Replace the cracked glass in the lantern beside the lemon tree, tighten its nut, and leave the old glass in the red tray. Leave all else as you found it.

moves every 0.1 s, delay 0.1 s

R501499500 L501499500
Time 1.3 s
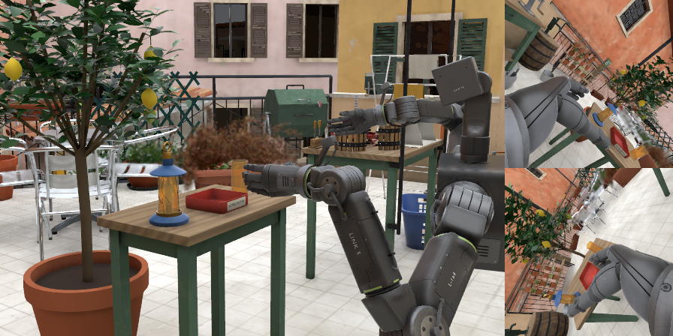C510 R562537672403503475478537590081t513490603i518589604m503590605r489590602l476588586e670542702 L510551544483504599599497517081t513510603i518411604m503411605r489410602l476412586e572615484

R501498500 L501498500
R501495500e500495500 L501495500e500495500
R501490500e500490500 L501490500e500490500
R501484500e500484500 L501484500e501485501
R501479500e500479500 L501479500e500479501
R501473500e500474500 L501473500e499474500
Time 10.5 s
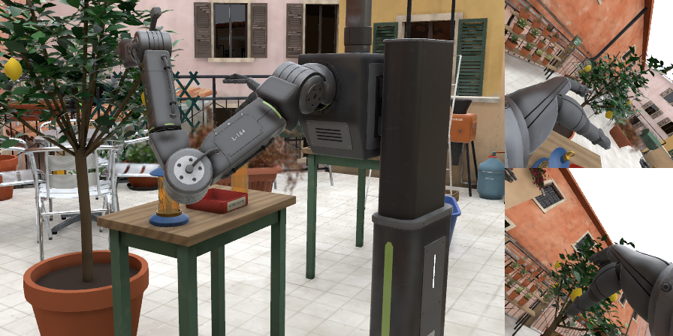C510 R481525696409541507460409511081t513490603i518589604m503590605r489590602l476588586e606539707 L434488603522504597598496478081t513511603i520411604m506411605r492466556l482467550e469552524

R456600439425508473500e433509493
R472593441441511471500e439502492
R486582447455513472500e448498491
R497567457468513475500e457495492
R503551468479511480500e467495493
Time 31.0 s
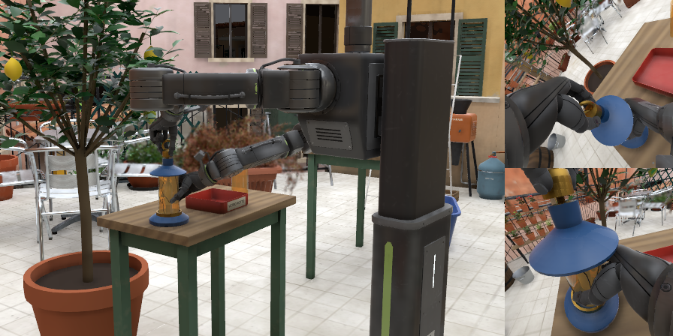C510 R440592650433564463452500588051t514508604i519571605m504572605r490569602l477567592e545550681 L440558649500600500566500425021t513478604i520445605m505445605r492466553l483467547e447510556

Re500501498 L500497500500471500500r500500498l500500498e500490519
L500494500500478500500t500490498r500500498l500500498e501484517
L500493500500487501500e501485511
L501493500500494501500i499506498r500500498l500499498e501489507
hold
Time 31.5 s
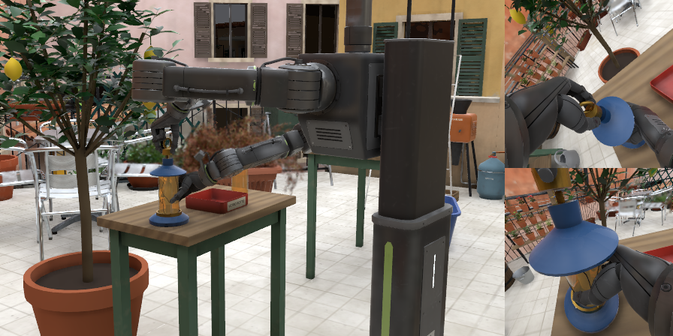C510 R440592650433564463452500588051t514508604i519571605m504572605r490569602l477567592e545550681 L440556649500600500585500447021t512479604i520446605m506445605r492466550l482467545e447506561

hold
Lt502488497i499505499r500499498l500499499
hold
hold
L496495501500502500500e501493501
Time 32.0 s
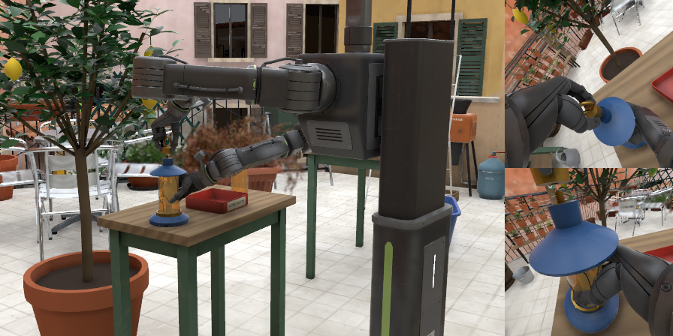C510 R440592650433564463452500588051t514508604i519571605m504572605r490569602l477567592e545550681 L440556649500600500585500448021t512479604i520446605m506445605r492465547l482465543e448505562

L490492502500505500500m500505499r499499499e501487498
L478494503500510500500e500492494
L468500504500516500500e499503492
L459506504500520500500
L455509505500522500500
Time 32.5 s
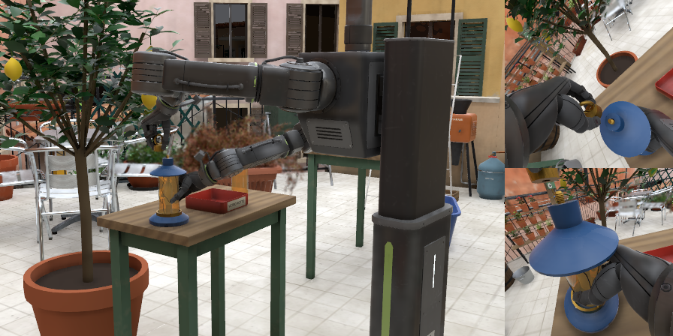C510 R440592650433564463452500588051t514508604i519571605m504572605r490569602l477567592e545549680 L430555651500600500575499434021t513479604i520446606m506445606r491465547l482465543e448503559

L457512505501522500500
L463518505501522501500
L472526503501523501500
L481533502500523501500
L489540501500523501500
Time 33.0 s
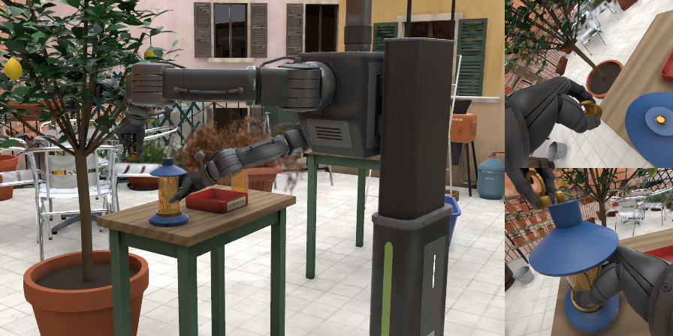C510 R440592650433564463452500588051t514508604i519571605m504572605r490569602l477567592e545549681 L415564652500600500549499413021t513479604i520446606m506445606r491465547l482465543e447510561

L495545501501522500500
L499548500501522500500
L501548500501523500500
L501549500500523501500
L501549500500523501500
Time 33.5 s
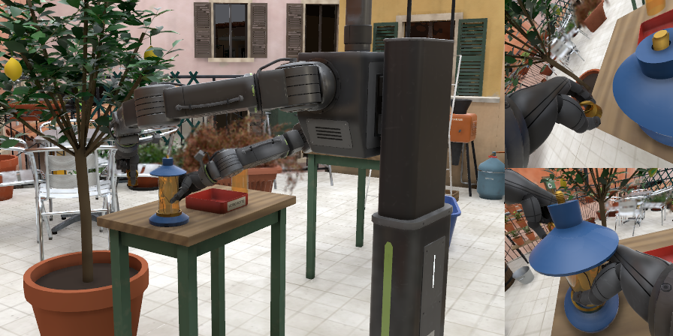C510 R440592650433564463452500588051t514508604i519571605m504572605r490569602l477567592e545549681 L414582652501600500521500402021t513479604i520446606m506445606r491465547l482465543e448520564

L501547500500522501500
L501544500500521501500
L501537500500517501500
L501530500500512500500
L502522500500507500500
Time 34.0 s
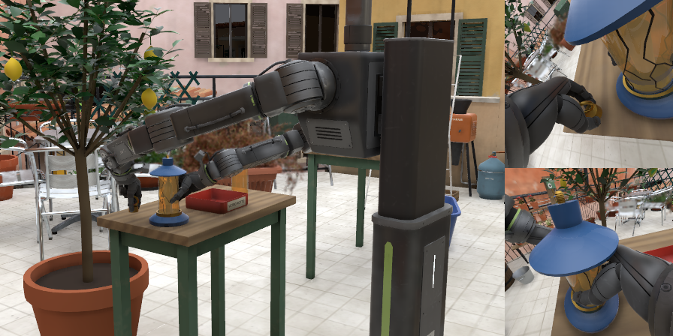C510 R440592650433564463452500588051t514508604i519571605m504572605r490569602l477567592e545549681 L414602653500600500490500400021t513479604i520446606m506445606r491465547l482465543e454536576

L502517500
hold
L501504499
Rt497527495i498485499r501496500 L501501500500500501500
hold
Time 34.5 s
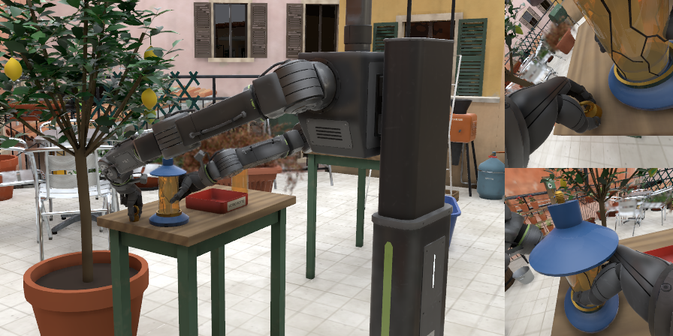C510 R440592650433564463452500588051t514508604i519571605m504572605r490569602l477567592e545549681 L414606653500600500487500401021t513479604i520446606m506445606r491465547l482465543e456538580

L501500500
Rt497528494i498484498
Lt500494499i500503499m500503499
L501499500t500499500i500500501m500501500
L501498500t500501500i500499500m500499500
Lt500501500i500498500m500498500
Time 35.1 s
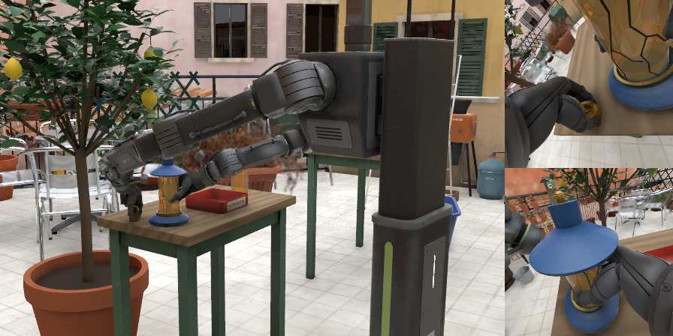C510 R440592650433564463452500588051t514508604i518571605m504572605r490569602l477567592e545549680 L414606653500600500487500401023t512480604i520445606m506444606r491465547l482465543e456538579

L501493500t500502500i500498500m500497500
L501484500t500503500i500497500m500497500e493490492
L501472499501499499500t500508500i500490500m500491500r500500502l500500502e488485487
L500463499501497498500t500513500i500486499m500487499r500501503l500501503e488480483
L500459499502492495500t500509500r500501506l500502505
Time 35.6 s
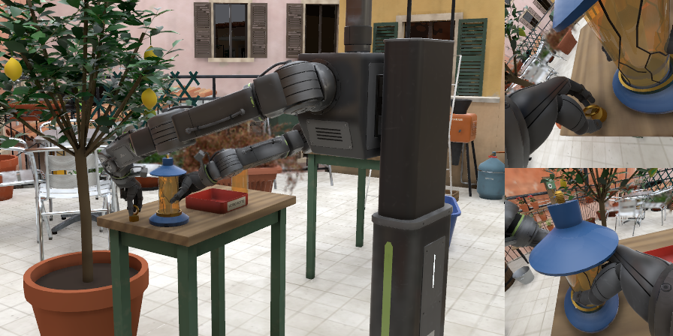C510 R440592650433564463452500588051t514508604i518571605m504572605r490569602l477567592e545550681 L414598653500600501488501401041t512488604i520435606m506434606r491465549l482466545e453533575

L500460499503488492500
L500462499505484489500l500500502
L500463499506482488500r500500502l501500501
L500464499506481488500l501500501
L500464499506480488500r500500502
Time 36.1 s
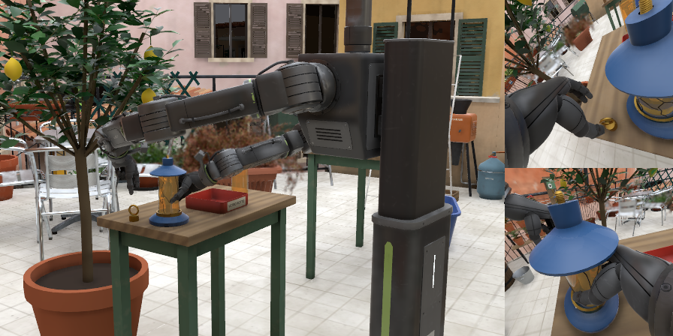C510 R440592650433564463452500588051t514508604i518571605m504572605r490569602l477567592e545550681 L414582652514599509512507401052t512493604i520429605m506428605r491466554l482467549e450527566

L500464499506480488500l500500501e495483481
L501465498505481488500l500500501
L503467497505481488500
L506469496506481488500
L510473494506481488500
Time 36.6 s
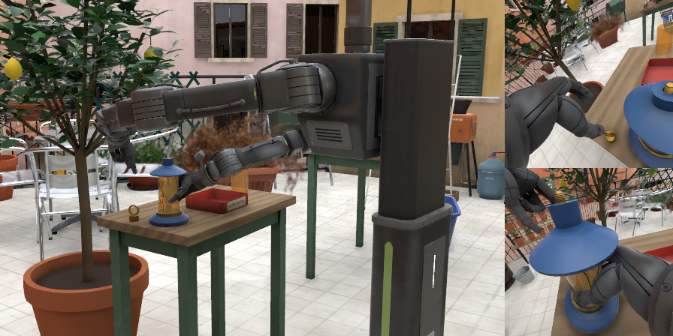C510 R440592650433564463452500588051t514508604i518571605m504572605r490569602l477567592e545550681 L415567652526594522541510409052t512493604i520429605m506428605r491466555l482467550e448520556

L514476493506481488500
L519480491505481488500
L523483489505480488500
L527486487505480488500
L530489485506481488500
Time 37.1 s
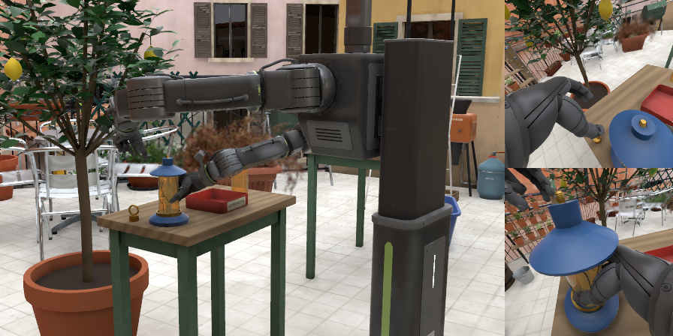C510 R440592650433564463452500588051t514508604i518571605m504572605r490569602l477567592e545550681 L422559648532586538567508426052t512493604i520429605m506428605r491466555l482467550e449514544

L531491485506482488500e506491472
L531492486506483488500
L526492489505485490500
L520495491503488492500
L512496495502492495500
